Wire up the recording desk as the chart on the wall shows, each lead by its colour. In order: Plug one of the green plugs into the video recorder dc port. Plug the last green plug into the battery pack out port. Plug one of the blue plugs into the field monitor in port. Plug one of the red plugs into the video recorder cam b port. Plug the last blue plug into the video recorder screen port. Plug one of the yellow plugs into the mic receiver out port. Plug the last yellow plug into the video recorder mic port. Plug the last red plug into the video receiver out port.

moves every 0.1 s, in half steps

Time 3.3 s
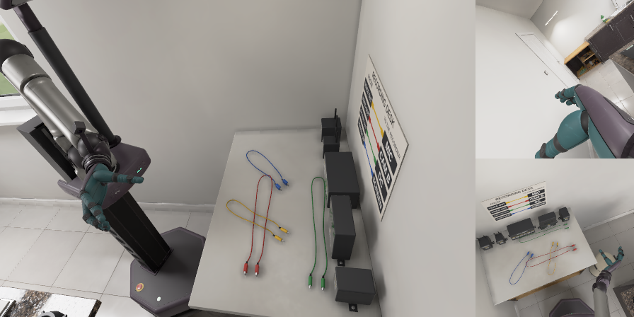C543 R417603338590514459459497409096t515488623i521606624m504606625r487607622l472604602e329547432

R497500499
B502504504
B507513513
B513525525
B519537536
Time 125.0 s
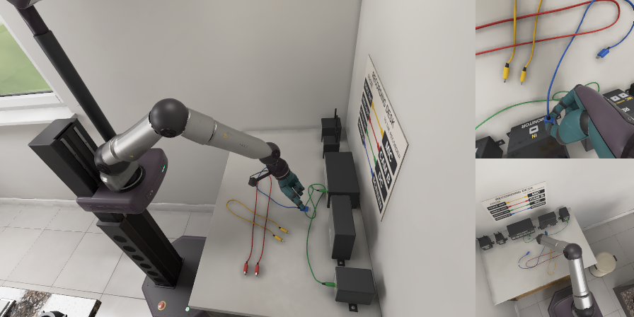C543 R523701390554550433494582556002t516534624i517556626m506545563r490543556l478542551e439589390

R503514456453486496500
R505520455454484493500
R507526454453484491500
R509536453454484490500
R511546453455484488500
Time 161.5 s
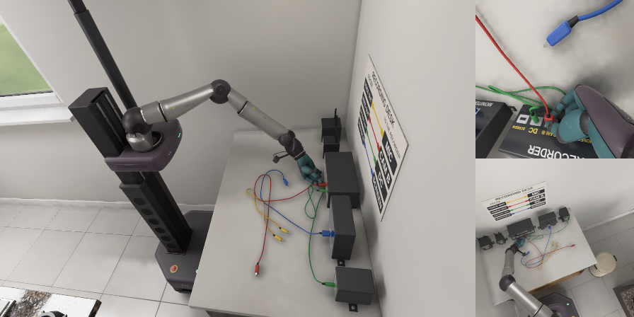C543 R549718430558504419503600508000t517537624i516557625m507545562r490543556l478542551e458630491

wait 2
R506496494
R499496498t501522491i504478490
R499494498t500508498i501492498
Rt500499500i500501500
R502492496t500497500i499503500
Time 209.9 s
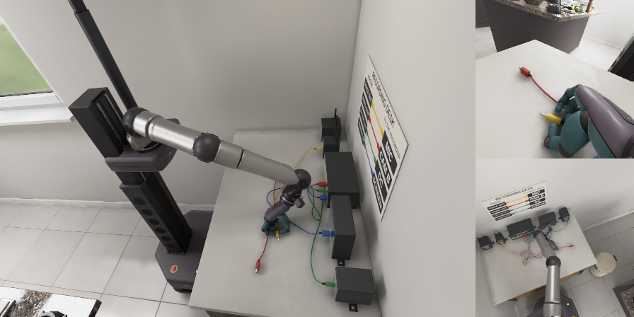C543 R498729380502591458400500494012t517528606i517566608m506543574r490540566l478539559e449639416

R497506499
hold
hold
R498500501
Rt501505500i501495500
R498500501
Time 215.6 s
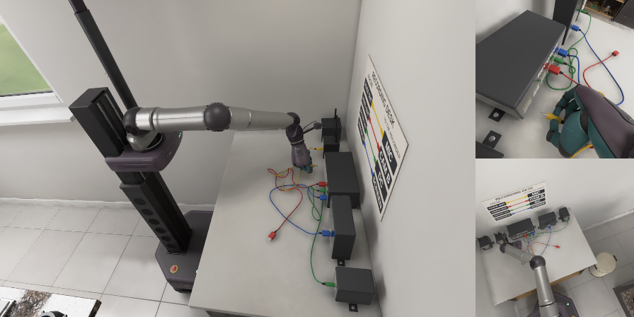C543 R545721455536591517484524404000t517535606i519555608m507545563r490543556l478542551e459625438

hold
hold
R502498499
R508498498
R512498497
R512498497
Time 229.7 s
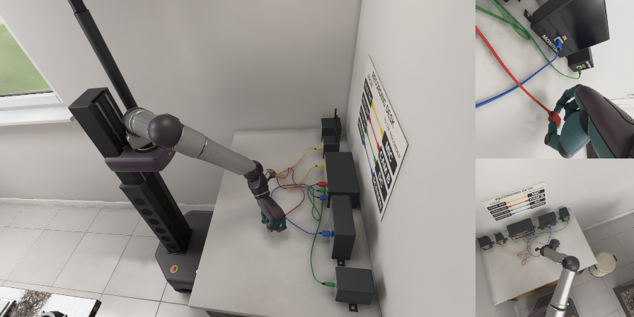C543 R494718382473591467578500438007t518531607i519561609m507545563r490542556l478541551e428603399

R513430579500452500500
R513440583500450500500
R514452585500448500500
R515460587500448500500e488462515
R515468587500448500500e487470510
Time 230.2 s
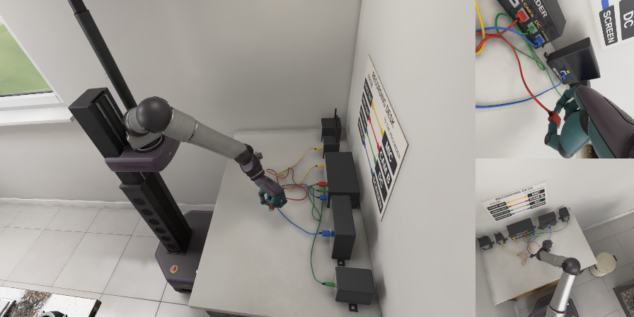C543 R497707398486590460594500467007t518531607i519561608m507545563r490542556l478541551e424591403

R514472585500448500500e488476507
R514476585502448499500e491480508
R514478585502448499500e493482507
R516482584502448499500e497486507
R516484584500448500500e499490505
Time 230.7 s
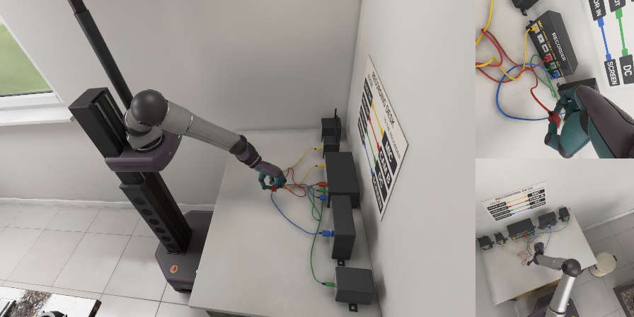C543 R501702415501590457600500503007t518531607i519561608m507545563r490542556l478541551e423587404

R516490584500448500500e504496507
R515492582500448500500e503498505
R517492581500448500500e506498506
R517494581502448499500e510504505
R518498583502448499500e513506506
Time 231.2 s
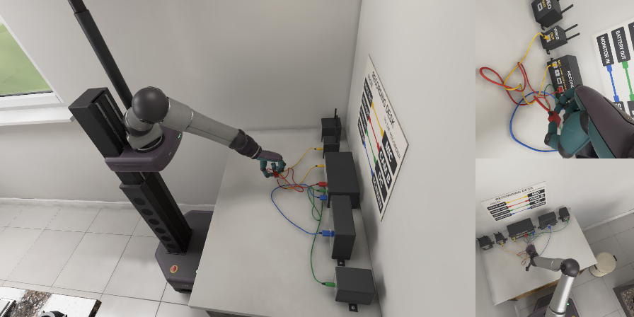C543 R505700432516590460593500538007t518531607i519561608m507545563r490542556l478541551e424586406

R518500583503448501500e516508507
R518504583501448502500
R519504580500448500500
R519508580500448500500
R519510580502448499500
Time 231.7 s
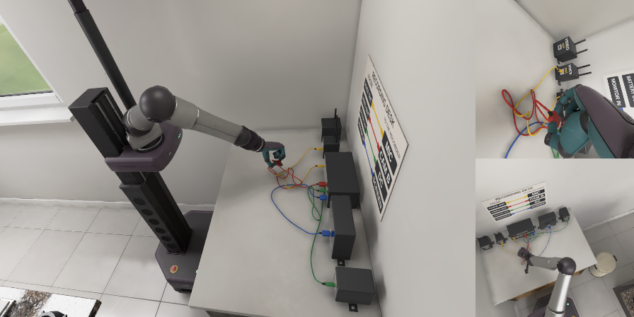C543 R509701449528591469573501568007t518531607i519561608m507545563r490542556l478541551e428588408

R520512579502448499500
R520516579502448499500
R521520581500450500500
R523524580500450500500
R525530579500448500500
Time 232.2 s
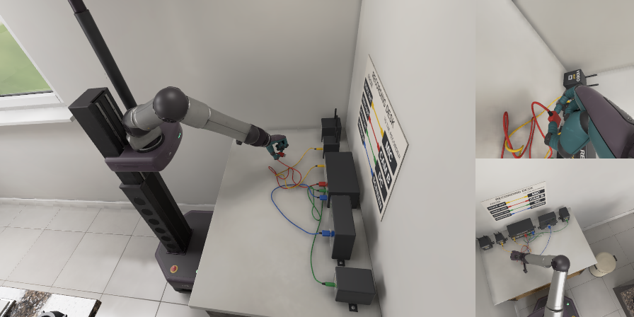C543 R514705465538591481545500589007t518531607i519561608m507545563r490542556l478541551e436593413

R525536579500448500500
R528546577502448499500
R530558576502450499500e560568541
R531572566500454500500e560582541
R529580555500462500500e556586541
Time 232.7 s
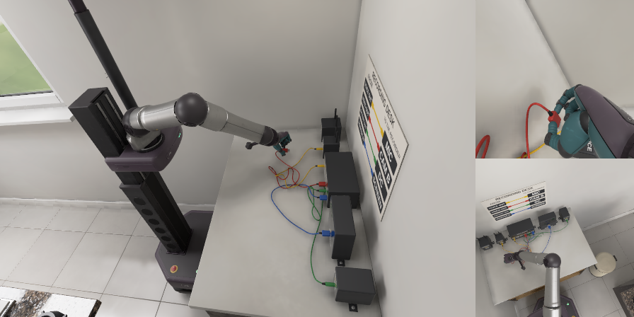C543 R520715481542591495512500599007t518531607i519561608m507545563r490542556l478541551e447604420

R525574536500474500500
R517564520
R510544508
R503530501
R500516500
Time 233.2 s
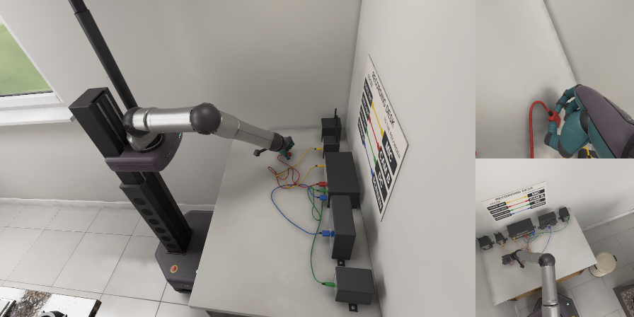C543 R524727486542591500500500600007t518531607i519561608m507545563r490542556l478541551e453617424

hold
hold
hold
hold
R497498499500498500500t501510496i502489495
Rt500501500i500499500
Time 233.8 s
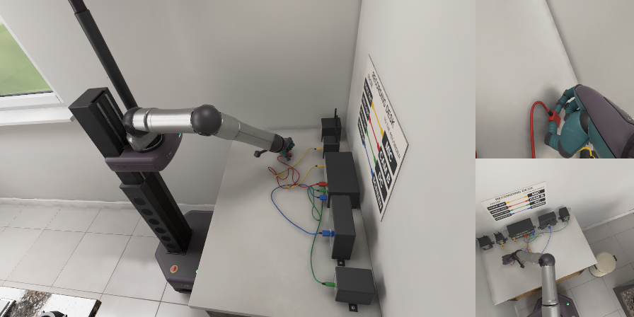C543 R524728486542591500500500600007t518531607i519561609m507545563r490542556l478541551e453618424

Rt500498500i499502500
Rt500495500i499504499
R497500499t499491500i499510499m500499503r500499502l500499501
Rt499492500i499509499m500499506r501497503l501497503
Rt499497500i499505500m500500506r500499506l501498505
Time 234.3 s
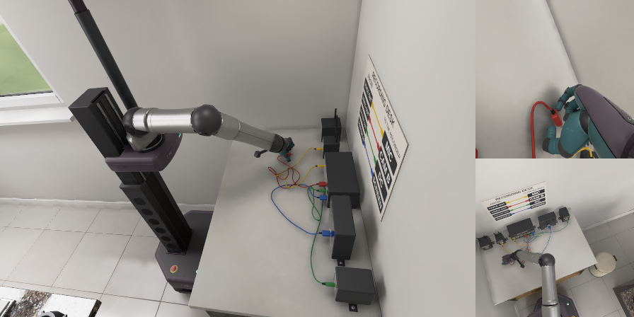C543 R524728486542591500499500600020t517522607i517570608m507544566r490540558l478540552e453618424

Rm500500506r500500504l500499503
Ri500499500m500500506r500499503l500500502
Rr500500502l500500502
R497496499r500500502
R497494499r500500502l501500502
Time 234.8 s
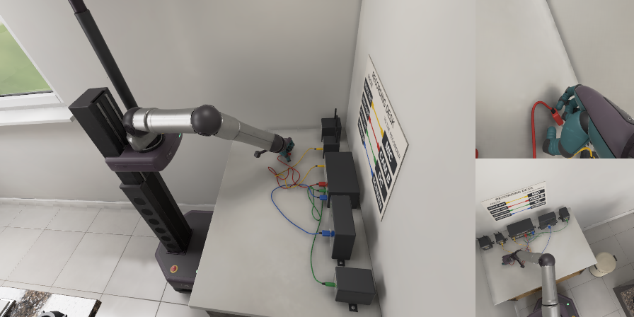C543 R524728486542591500499500600020t517522607i517571608m507544574r490540563l478539557e453618424

R499488498r500500502
R499482498r500500502l500500502
R499468498
R497450499
R497430499
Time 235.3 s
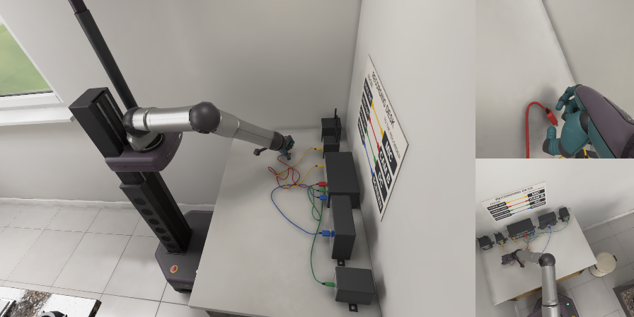C543 R524724486542591500499500600020t517523607i517571608m507544574r490540566l478539559e452614424

R497410499
R497396499
R497388499
R497396499e473418517
R497412499e475432517
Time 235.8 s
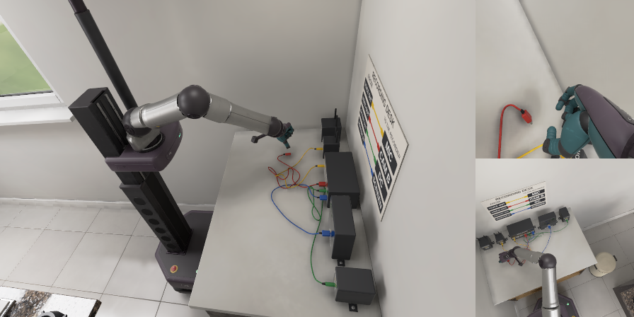C543 R524705486542591500499500600020t517523607i517571608m507544574r490540566l478539559e447598426

R497436499e482452513
Re489474509
hold
hold
R499496498
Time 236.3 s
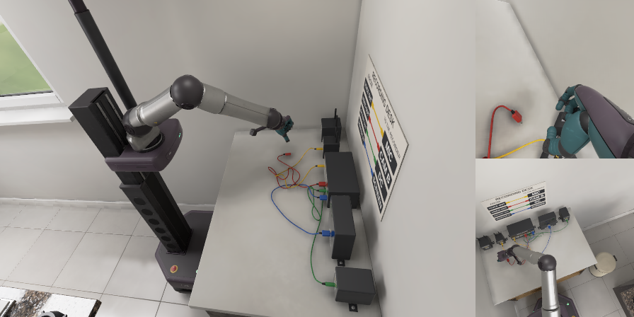C543 R524697486542591500499500600020t517523607i517571608m507544574r490540566l478539559e445592428

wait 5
R499498498
hold
hold
hold
hold
Rt501498504i499503506
Rt501490513i498514515
Rt502477516i498527515
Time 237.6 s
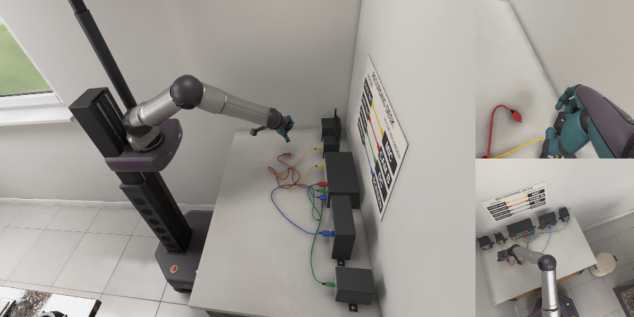C543 R524697486542591500499500600026t518519613i516576616m507544574r490540566l478539559e445592428

Rt498470511i500529508
Rt498477503
Rt497488499
Ri500501500
hold
hold
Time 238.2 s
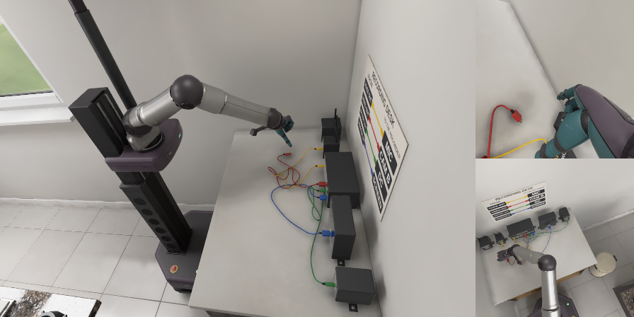C543 R524697486542591500499500600072t515488623i515605624m507544574r490540566l478539559e445592428

R496500498
R497504495497502499500
R497516483493508500500
R495534465485514502500e508498516
R496552444473522502500e511496526
R497562422465528500500e514492538
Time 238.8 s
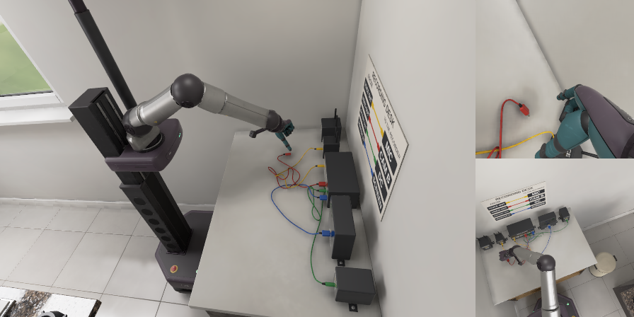C543 R524701481541591491506507600071t515488623i515605624m507544574r490540566l478539559e446592429

R500564404459536495500e514488550
R504556392455538488500e517486562
R508542394456536478500
R513520414461530467500e517480588
R517500447469518458500e515478601
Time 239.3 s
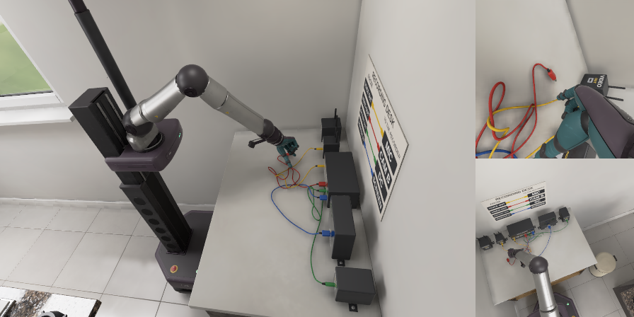C543 R526712460542579457531532589071t515488623i515605624m507544574r490540566l478539559e448589441

R515480491482502452500e511478610
R510464531497488453500e505478616
R496458566510476459500e499480618
R480456590521466469500e492482613
R463458600530462480500e488484603
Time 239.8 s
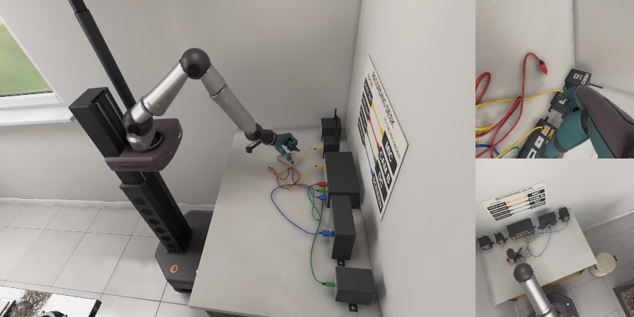C543 R528706465566562458534524591071t515488623i515605624m507544574r490540566l478539559e449585462

R448464602533462492500e485488591
R438470594533464501500e484490578
R436476579529468506500e485492563
R442482562524474509500e486494551
R455486542517480508500e490496534
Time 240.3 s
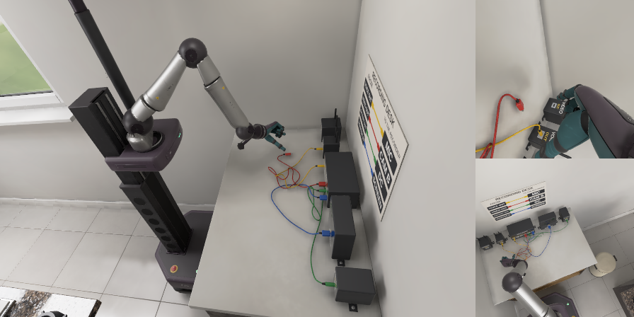C543 R517700484574567489512504599071t515488623i515605624m507544574r490540566l478539559e445582478

R471492525510488508500e494498520
hold
hold
hold
hold
R499502498t500505501i500495501
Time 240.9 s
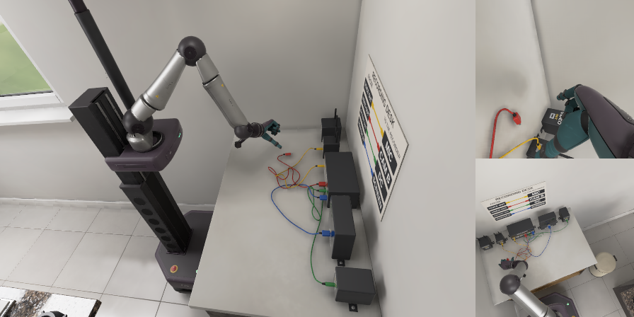C543 R514700488572570495506500600071t515488623i515605624m507544574r490540566l478539559e444582480

R498504501497502499500t500511501i500489501
R498510501t500515501i500486501
R499512503496502500500t500513500i500487500
R499514503496502500500t500512500i500487500
R499516503494502501500t500513500i500487500
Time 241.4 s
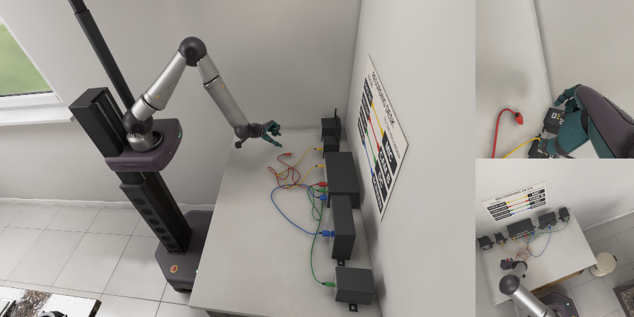C543 R514702488571570493507502600043t515506624i516586625m507544574r490540566l478539559e445583482

R499516503t500513500i500487500
R499516503493502500500t500511500i500489500
R499516503t500508500i500495500
R499516503495502499500t500501500i500497500
R498516501496502500500t500503500
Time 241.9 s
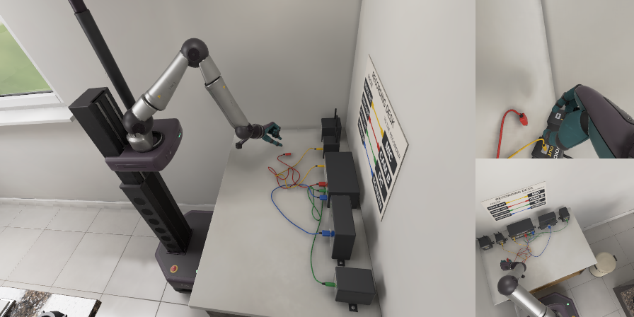C543 R514705489571569489509506599021t515521625i516572625m507544574r490540566l478539559e446585484

R498516501494502501500t500506499i500492499
R497516502494500501500t500502500i500499500
R498516504495500499500
R499516503495502499500
R499516503495502499500i499502500
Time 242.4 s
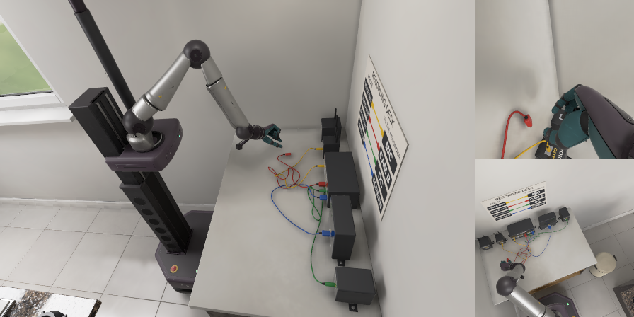C543 R514709490571569486509510599018t515524624i516569625m507544574r490540566l478539559e446587486

R499516503496502500500
R499516503496502500500
R499516503496502500500
R498514501496502500500
R498514501496500500500
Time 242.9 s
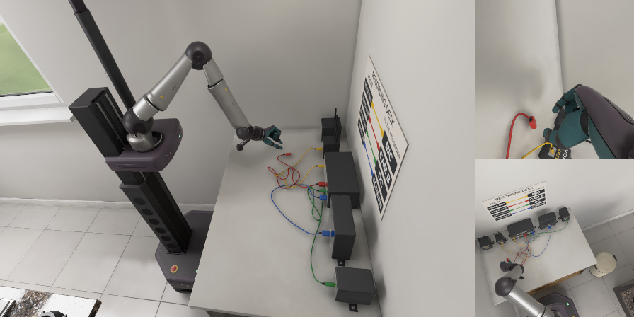C543 R515712490571569483511514598019t515523625i515571625m507544574r490540566l478539559e447590489

R497512499496500500500
R497510499
R497508499
hold
hold
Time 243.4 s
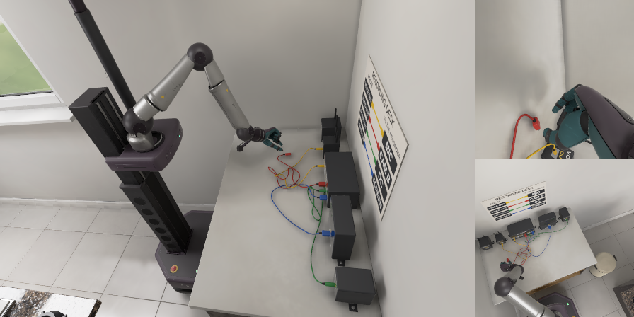C543 R515715490570569481511516598019t515523625i515571625m507544574r490540566l478539559e448591490

hold
hold
R509510495485498502500
R517520490469496503500
R523530488458496504500
R525532487455496504500
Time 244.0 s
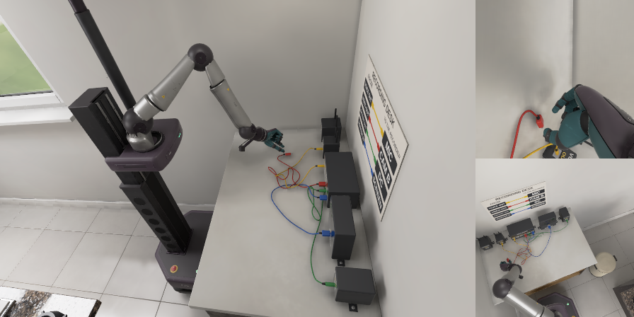C543 R517717489570567474509528596019t515523625i515571625m507544574r490540566l478539559e447593494

R523534488467496504500
R517536494480498503500
R510532494
R503526498
R502516499
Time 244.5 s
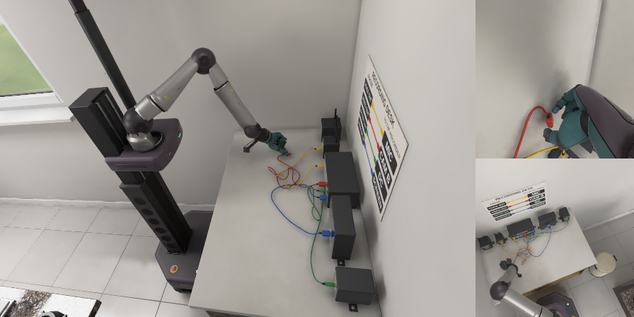C543 R521724488569563466507542591018t515523625i515569625m507544574r490540566l478539559e448599499

R498514497
Rt500506500i500498501
hold
Rt500506500i500499501
Rt500501500i500498501
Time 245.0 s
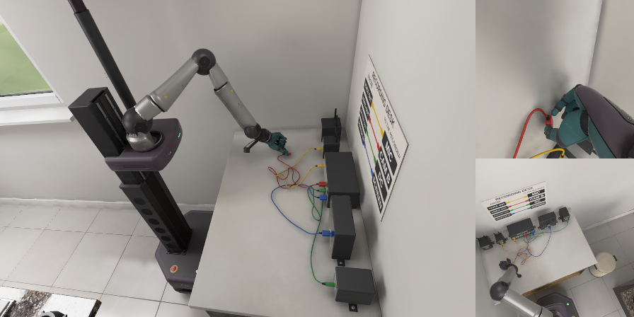C543 R521724489570563466507541591010t515528625i515563625m507544574r490540566l478539559e448600499

Ri500498501
Ri500498501
Rt501506499i500500499
Rt501511497i501497498m500500498r500501498l501501498
Rt501514496i501493497m500500497r500500497
